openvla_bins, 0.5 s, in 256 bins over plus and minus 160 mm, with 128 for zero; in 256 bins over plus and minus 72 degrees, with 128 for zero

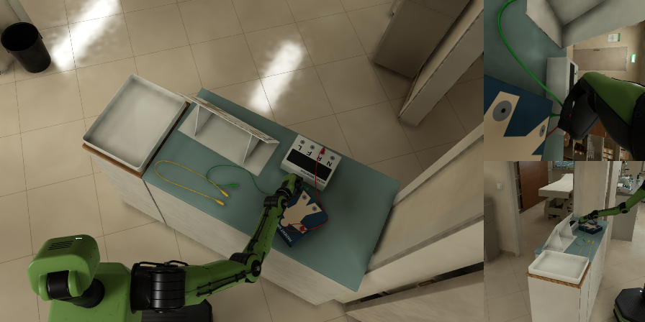R 242 107 1720, 72 20 66, -10 -92 39, 0, tips 18 41 106, 19 52 108, 6 44 65, -10 42 58. Base. Camera 2526, 3 -39 -92

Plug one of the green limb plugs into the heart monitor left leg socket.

129 125 121 128 129 126 0 128 128 128 128 128 128 128 128 128 128 128 128 128 128 128
